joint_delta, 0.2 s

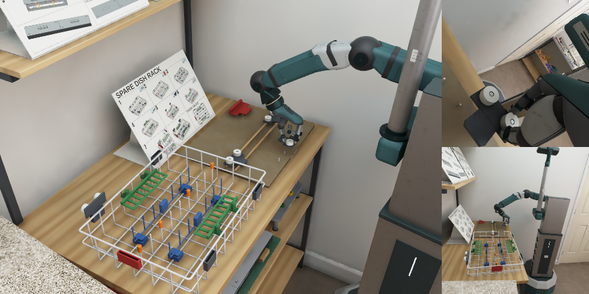R joints -101 71 53 95 165, -32 521 85, -14 -8 -99, 38 -92 2, 9, tips 14 31 124, 17 64 125, 7 45 63. Torso joints 751. Base. Camera -1204 -104 998, 63 51 -58, 62 -78 0

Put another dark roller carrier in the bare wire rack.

R500500500500500491t506527489i503473489m500500500 B504500504
